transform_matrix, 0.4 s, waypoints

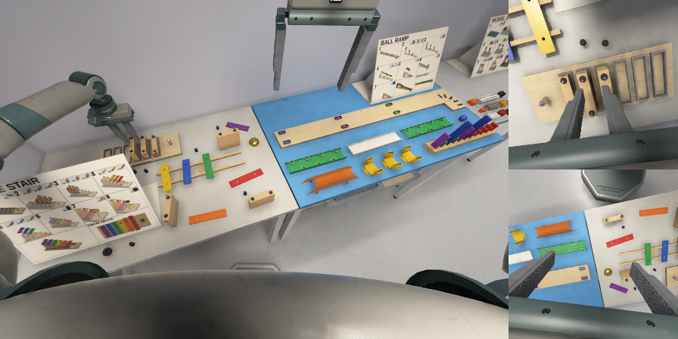R 511 -107 1268, 0 0 -100, 0 100 0, 128. L 646 514 894, 0 1 -100, -26 97 0, 30. Base. Head 1 58. Camera 125 4 1540, 52 1 -85, 2 -100 0
right matrix: -1.000 0.000 -0.002 0.511 0.000 1.000 -0.001 -0.107 0.002 -0.001 -1.000 1.268; gripper: 0.128
left matrix: -0.965 -0.262 0.004 0.646 -0.262 0.965 0.006 0.514 -0.006 0.004 -1.000 0.894; gripper: 0.030
base: 0.000 0.000 0.000
head: 0.021 1.019

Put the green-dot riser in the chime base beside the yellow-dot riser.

right matrix: -1.000 0.000 -0.001 0.511 0.000 1.000 0.000 -0.107 0.001 0.000 -1.000 1.268
left matrix: -0.999 0.049 -0.003 0.599 0.049 0.999 0.005 0.398 0.003 0.005 -1.000 0.907; gripper: 0.050
